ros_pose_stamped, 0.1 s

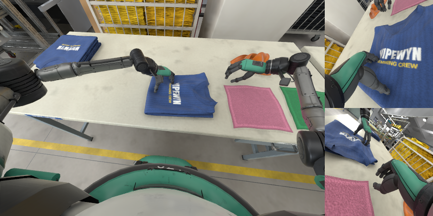R 581 -304 848, 14 36 -92, 35 85 39, 23, tips 15 28 125, 21 66 125, 4 66 125, -12 67 122, -28 69 109. L 522 41 822, 0 0 -100, -66 75 0, 96, tips 16 12 123, 21 -98 126, 4 -106 125, -13 -107 122, -28 -104 103. Base. Head 6 53. Camera 128 7 1271, 49 6 -87, 10 -100 -1
right_pose: {position: {x: 0.5806, y: -0.3041, z: 0.8482}, orientation: {x: 0.190, y: 0.962, z: 0.193, w: 0.036}}
right_gripper: {position: 0.0228}
right_thumb: {thumb_x: 0.0153, thumb_y: 0.0283, thumb_z: 0.1246}
right_index: {index_x: 0.0209, index_y: 0.0660, index_z: 0.1255}
right_middle: {middle_x: 0.0038, middle_y: 0.0662, middle_z: 0.1249}
right_ring: {ring_x: -0.0125, ring_y: 0.0665, ring_z: 0.1215}
right_little: {little_x: -0.0278, little_y: 0.0688, little_z: 0.1093}
left_pose: {position: {x: 0.5224, y: 0.0410, z: 0.8221}, orientation: {x: 0.355, y: -0.935, z: 0.001, w: 0.000}}
left_gripper: {position: 0.0960}
left_thumb: {thumb_x: 0.0155, thumb_y: 0.0122, thumb_z: 0.1230}
left_index: {index_x: 0.0212, index_y: -0.0984, index_z: 0.1261}
left_middle: {middle_x: 0.0042, middle_y: -0.1065, middle_z: 0.1253}
left_ring: {ring_x: -0.0126, ring_y: -0.1070, ring_z: 0.1216}
left_little: {little_x: -0.0279, little_y: -0.1039, little_z: 0.1025}
base: {forward: 0.0000, left: 0.0000, turn_left: 0.000}
head: {pan: 0.099, tilt: 0.919}

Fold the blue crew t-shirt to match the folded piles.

right_pose: {position: {x: 0.5806, y: -0.3033, z: 0.8533}, orientation: {x: 0.190, y: 0.963, z: 0.188, w: 0.033}}
right_gripper: {position: 0.0147}
right_thumb: {thumb_x: 0.0153, thumb_y: 0.0322, thumb_z: 0.1246}
right_index: {index_x: 0.0209, index_y: 0.0621, index_z: 0.1255}
right_middle: {middle_x: 0.0038, middle_y: 0.0623, middle_z: 0.1249}
right_ring: {ring_x: -0.0125, ring_y: 0.0631, ring_z: 0.1215}
right_little: {little_x: -0.0278, little_y: 0.0638, little_z: 0.1093}
left_pose: {position: {x: 0.5219, y: 0.0420, z: 0.8263}, orientation: {x: 0.354, y: -0.935, z: -0.004, w: 0.002}}
left_gripper: {position: 0.0788}
left_thumb: {thumb_x: 0.0145, thumb_y: -0.0029, thumb_z: 0.1246}
left_index: {index_x: 0.0212, index_y: -0.0897, index_z: 0.1257}
left_middle: {middle_x: 0.0042, middle_y: -0.0963, middle_z: 0.1253}
left_ring: {ring_x: -0.0126, ring_y: -0.0962, ring_z: 0.1216}
left_little: {little_x: -0.0278, little_y: -0.0967, little_z: 0.1061}
base: {forward: 0.0000, left: -0.0001, turn_left: 0.000}
